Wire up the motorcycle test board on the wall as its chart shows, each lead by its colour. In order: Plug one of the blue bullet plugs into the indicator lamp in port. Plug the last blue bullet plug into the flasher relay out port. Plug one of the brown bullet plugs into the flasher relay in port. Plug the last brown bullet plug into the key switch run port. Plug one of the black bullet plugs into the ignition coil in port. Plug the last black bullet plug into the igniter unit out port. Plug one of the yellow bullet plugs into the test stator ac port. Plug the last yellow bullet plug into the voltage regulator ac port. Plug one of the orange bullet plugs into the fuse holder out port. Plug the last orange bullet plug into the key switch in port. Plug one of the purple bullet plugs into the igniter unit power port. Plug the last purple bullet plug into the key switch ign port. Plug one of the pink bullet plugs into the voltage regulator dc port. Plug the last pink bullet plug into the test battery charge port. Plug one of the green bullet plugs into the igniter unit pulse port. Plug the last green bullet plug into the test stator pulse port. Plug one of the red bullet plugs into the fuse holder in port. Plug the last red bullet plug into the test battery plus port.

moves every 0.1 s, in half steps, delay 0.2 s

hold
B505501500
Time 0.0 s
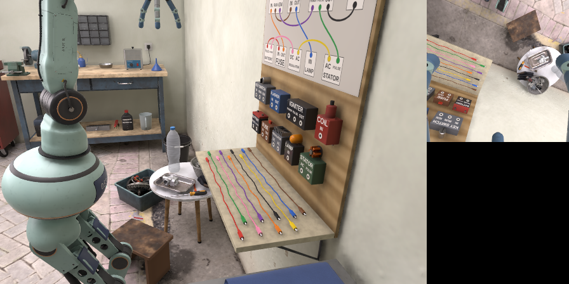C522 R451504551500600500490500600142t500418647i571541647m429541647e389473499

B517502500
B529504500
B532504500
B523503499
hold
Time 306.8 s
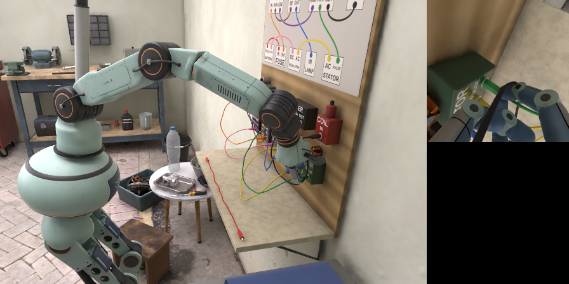C522 R565603444540586531410544495017t500528600i507507644m493509643e466527465

R507504503
R498504500
R498504500
hold
hold
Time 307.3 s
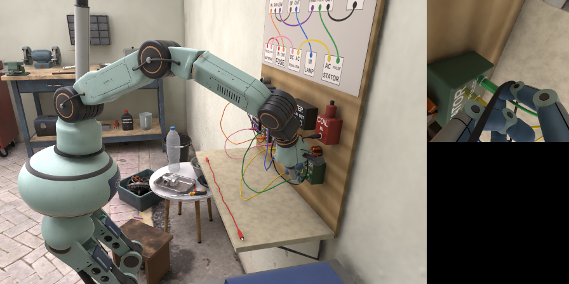C522 R564604444541586531410544495014t500529602i507503643m493504642e465525465

hold
Rt500499499i503502500m498502500
Ri507504499m493504499
hold
Rt500500501i508504499m492504499
Ri506504503m494504503
Ri502503504m498501504
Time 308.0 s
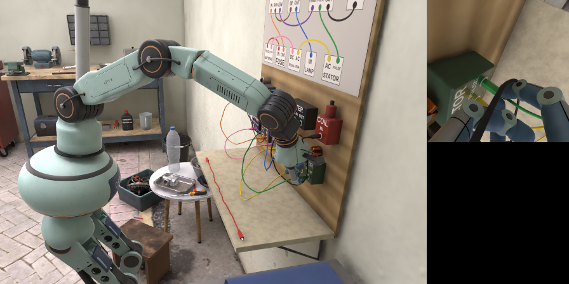C522 R565604445541586531411545495021t500528601i513505641m488507641e465525465

Rt500500498i498501503m502499503
Ri498500503m502499503
Ri499500502m501500502
hold
Rm500500501
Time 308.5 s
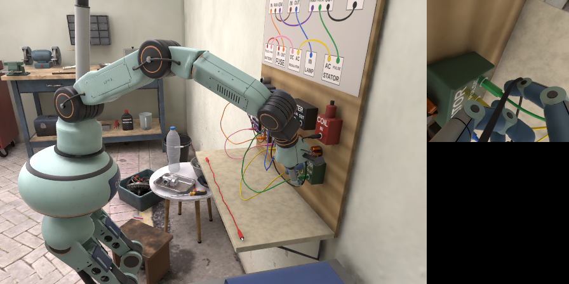C522 R565604445542586530411545496026t500528600i515508646m485509645e465525465

Rt500500501
R498498498
R485484492500502502500t500500502
R467470485501504504500
R447460482503508504500
R428458481503510506500
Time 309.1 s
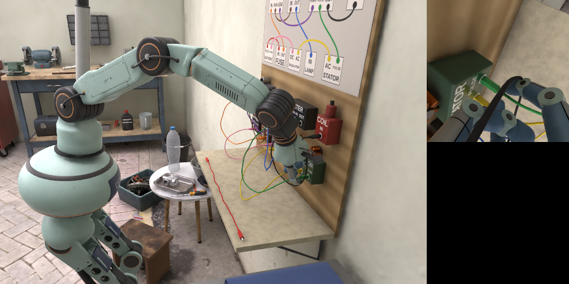C522 R561601443541586530410544497026t500528602i515509647m485509646e463521465

R410464481504512512500
R399478485506512515500
R397492489508510515500
R394500498509510517500
R399510515509508519500
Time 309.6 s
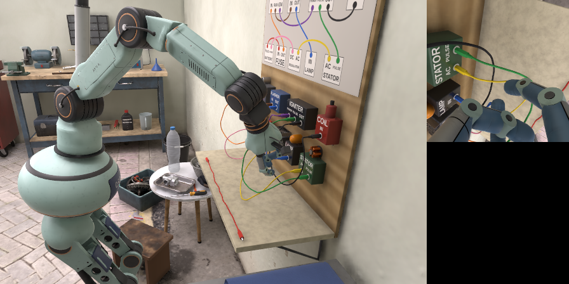C522 R537593439537588530407536509026t500528602i515509647m485509646e449503466

R404518533511506519500
R415528553513500518500
R434532569511492517500
R447534579508482511500
R461532575505472503500
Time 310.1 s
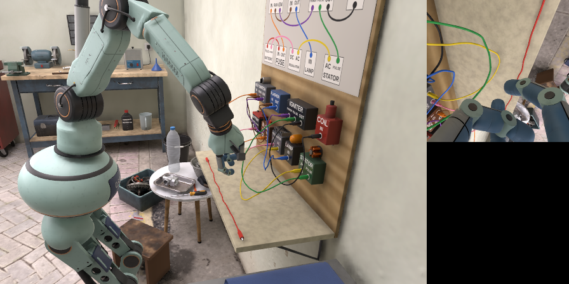C522 R513599450525589537403521514026t500528602i515509647m485509646e441494471

R472526565501464496500
R480520554500464490500
R485516545500464486500
R488516538498466486500
R491514536498466484500
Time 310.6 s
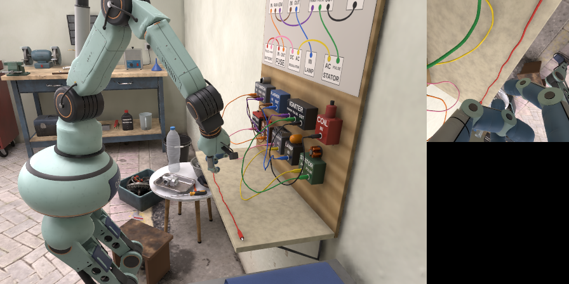C522 R505605466517588544405526485026t500528602i515509647m485509646e441492476

R493512533498466484500
R493512531498466484500
R491512532498466484500
R491512532498468484500
R491512534498468484500
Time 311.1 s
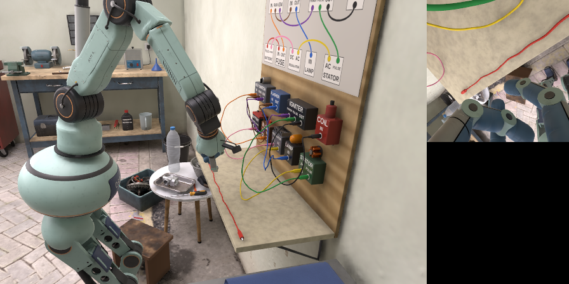C522 R503609476515587547419538455026t500528602i515509647m485509646e442492479

R491512536498466484500
R491512536498466484500
R492514540498466484500
R488516542498466484500
R487516549498466486500
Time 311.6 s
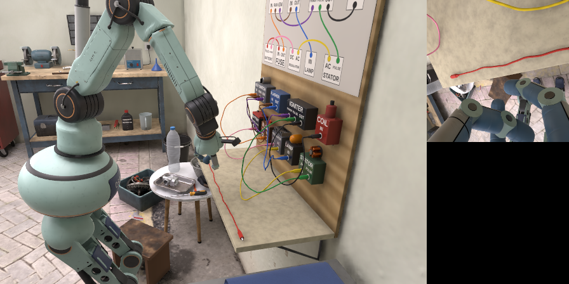C522 R501613486513586549443547432026t500528602i515509647m485509646e443492482

R488516552500466488500
R489520562500464490500
R491522572502464490500
R493522576502464490500
R498524577503464491500
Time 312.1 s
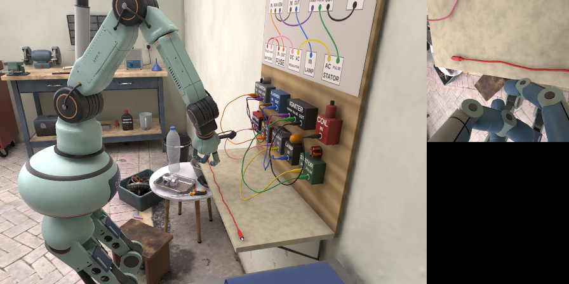C522 R497618502506586552475551418026t500528602i515509647m485509646e446493487

R500524581503464491500
R501524583505466491500
R502522577505470491500
R504518564503474491500
R504512550503480493500
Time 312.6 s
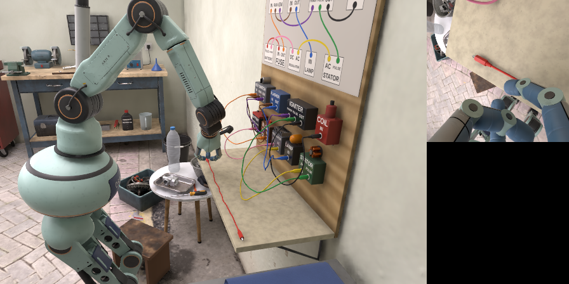C522 R497624524495584554507554416026t500528602i515509647m485509646e453498496

R502508536503486495500
R501504518
R501502504
hold
hold
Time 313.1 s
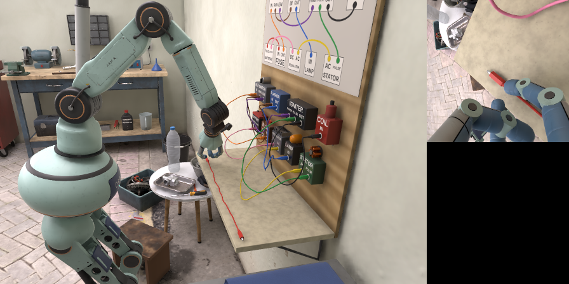C522 R498626532492584554518555418026t500528602i515509647m485509646e456501500

R499508506500498502500
R498518514
R500526514501498504500
R500528510501498504500
R501526506501498504500
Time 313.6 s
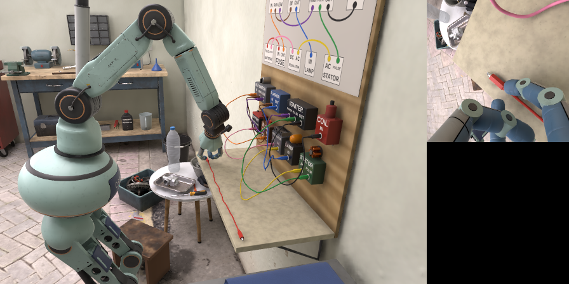C522 R497630534490583554518555419026t500528602i515509647m485509646e458503501

R500522502
R500512500500500502500
Ri501503501m499503501
Ri501507503m498506503
Ri502511503m497509503
